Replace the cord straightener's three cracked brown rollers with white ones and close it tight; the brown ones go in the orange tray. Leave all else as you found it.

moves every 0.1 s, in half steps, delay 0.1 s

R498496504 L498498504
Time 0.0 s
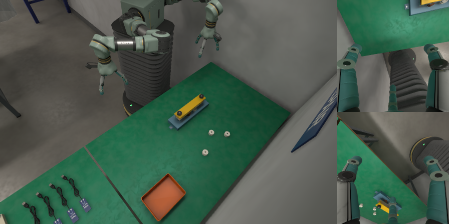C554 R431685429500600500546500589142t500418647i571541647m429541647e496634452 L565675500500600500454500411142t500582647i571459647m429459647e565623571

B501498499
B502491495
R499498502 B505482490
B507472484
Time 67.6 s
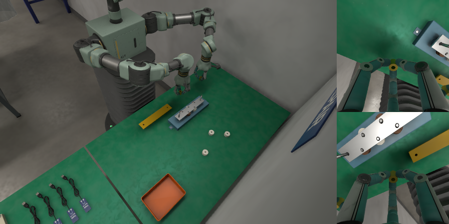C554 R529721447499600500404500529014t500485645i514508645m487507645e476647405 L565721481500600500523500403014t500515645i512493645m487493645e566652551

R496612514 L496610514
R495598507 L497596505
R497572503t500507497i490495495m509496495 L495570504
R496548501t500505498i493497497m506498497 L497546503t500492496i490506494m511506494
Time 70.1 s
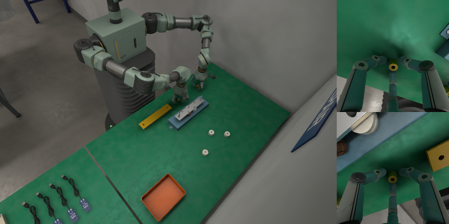C554 R528741450500600500404500529035t500474646i522513646m478513646e477659407 L565741484500600500523500403035t500526647i522487647m478487647e565660551

R497454500 L497454500
R497438500 L497436500
R496414495 L496410495
R497386484 L496384480
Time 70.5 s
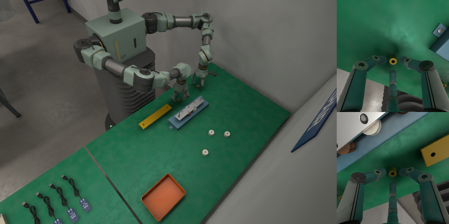C554 R528733450500600500404500529035t500474646i522513646m478513646e477654406 L565733483500600500523500403035t500526647i522487647m478487647e565657552

R496372464t500495500i505502500m496503500 L495368460t500504500i504498500m497498500
R495378433t500488500i511506500m489507500 L491376426t500512500i511494500m490494500e512438429
R495396402 L489396396t500512500i511494500m489494500e515446398
R495428375m492504500 L486430367i508495500
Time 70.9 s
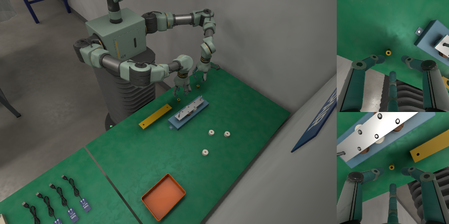C554 R528716442500600500404500529054t500464646i530517647m470518646e472642402 L564715475500600500522500403053t500535647i530483647m471483647e567649545

R495456356 L486458351
R494478349 L485478341
R494492349 L485492344
R492512375 L486512370
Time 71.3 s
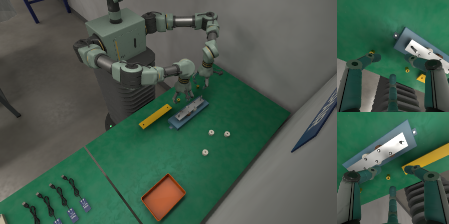C554 R528711421500600500404500529060t500462646i533519647m467519646e465638393 L563710453499600501523501403061t500538647i533481647m467481647e567645523

R493532406 L487534405
R494552447 L491554444
R496564474 L496564474
R498572491 L498572491
